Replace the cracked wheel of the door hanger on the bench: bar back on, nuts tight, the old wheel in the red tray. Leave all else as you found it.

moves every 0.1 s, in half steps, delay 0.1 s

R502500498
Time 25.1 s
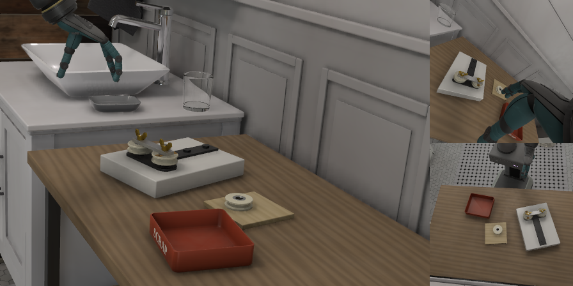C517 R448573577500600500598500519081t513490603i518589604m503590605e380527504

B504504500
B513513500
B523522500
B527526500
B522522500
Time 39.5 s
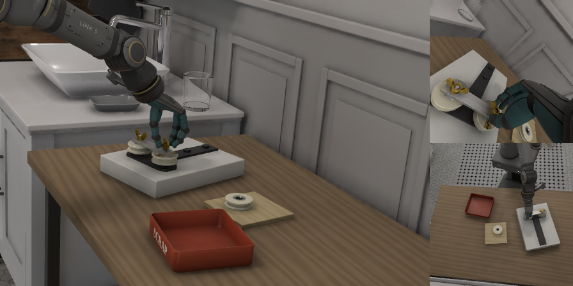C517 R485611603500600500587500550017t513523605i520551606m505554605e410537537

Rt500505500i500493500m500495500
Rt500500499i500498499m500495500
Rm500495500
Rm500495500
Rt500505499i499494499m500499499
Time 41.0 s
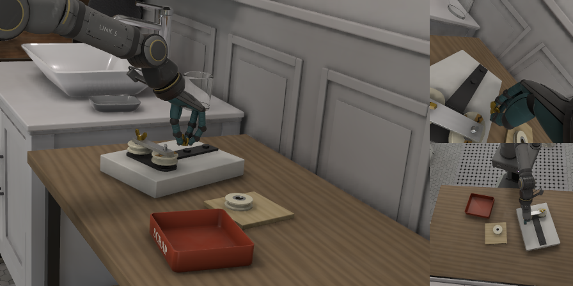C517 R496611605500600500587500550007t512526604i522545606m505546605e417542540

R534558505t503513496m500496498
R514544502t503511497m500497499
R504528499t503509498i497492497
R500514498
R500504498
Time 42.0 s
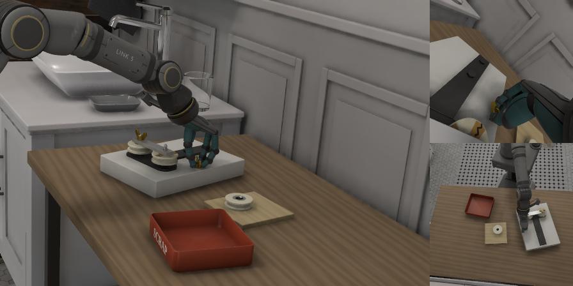C517 R502622607500600500587500550008t513526605i520546606m505546605e424550544

Rt500499500i500501500m500501500
Rt500498500i500502500m500502500
Rt500498499i499502499m500503499
Rt500497500i500503500m500503500
Rt500493500i501513499m500510500
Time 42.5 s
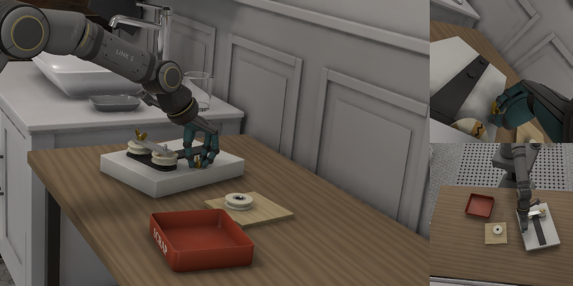C517 R502622607500600500587500550013t512523605i520548606m505548604e424550544

Rt500489500i501519498m500515501
Ri500522497m500514500
Rt500496499i499510499
Ri499501501
Rt500501500
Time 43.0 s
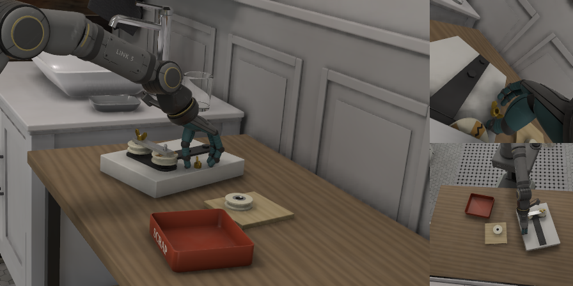C517 R502622607500600500587500550041t512513604i520569604m505564605e424550544

R500490498i500497501
R500476498i500498500
R498460502
R491448507500498500500
R473446518500496500500
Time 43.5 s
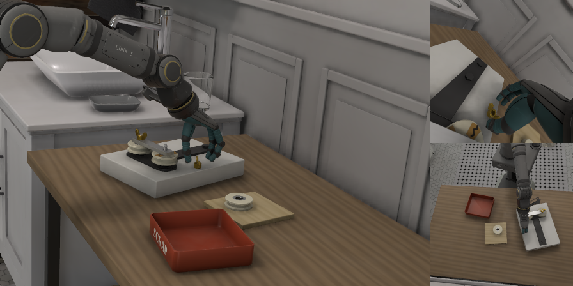C517 R502619607500600500587500550038t512514605i520565605m505565605e423549543

R449446535500494500500
R428452551500492500500
R415458561500492500500
R413466562500492500500
R415474561500492500500
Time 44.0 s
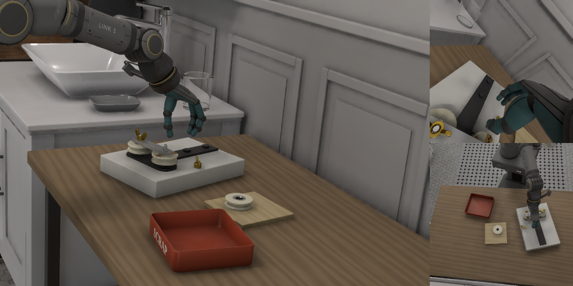C517 R490608616500600500584500554038t512514605i520565605m505565605e417545544

R428480551500492500500
R446486539500492502500
R466492524500494502500
R482496512
hold
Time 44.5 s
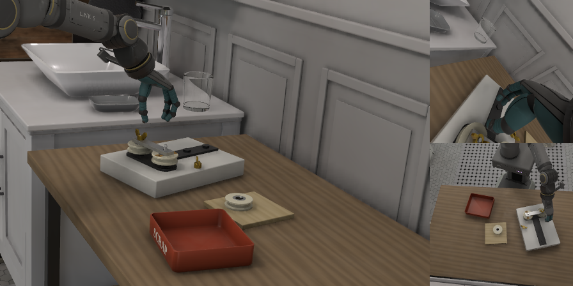C517 R477605626500600500581500558038t512514605i520565605m505565605e411543546

hold
hold
R503516496
R503532496
R503544496
R500540498
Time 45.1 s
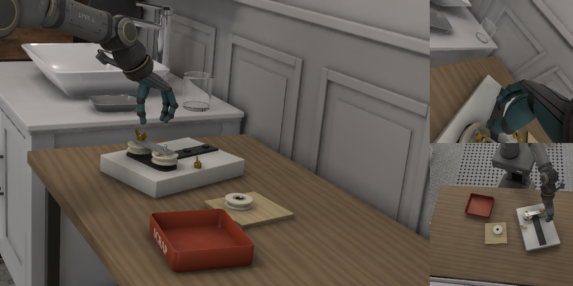C517 R476607626500600500581500558038t512514605i520565605m505565605e411543547

R489526494
R477510489
R473500478
R476498468
R489498460
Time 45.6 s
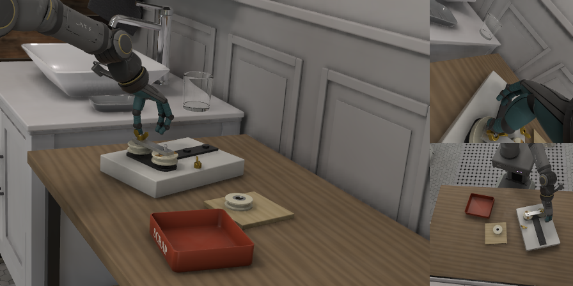C517 R474612624500600500581500558037t512515604i520565605m505565605e409542546

R502500458t500498500
R519498462
R532498470t499498500
R542498486
R544500500
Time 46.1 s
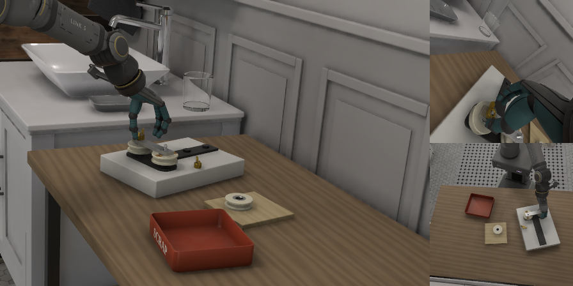C517 R474612617500600500581500558039t514513605i520565605m505565605e408539542

R540500518
R530498528t498501499
R515498538t499502499
R498498542t500503500
R481498538
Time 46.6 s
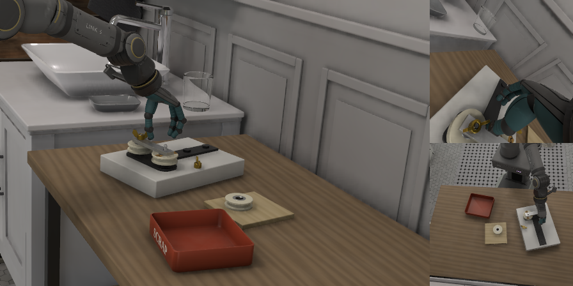C517 R482612620500600500581501558040t511512604i520565605m505565605e413543545

R470498528
R460498513
R458498498t502501500
R462498481
R470500468t502499500
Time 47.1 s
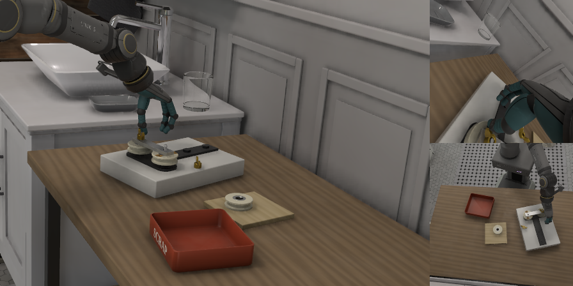C517 R476612626500600500581500558037t511515604i520565605m505565605e411544548

R486500458t502498500
R500500458
R513498463t500497500
R518498474
R514498484
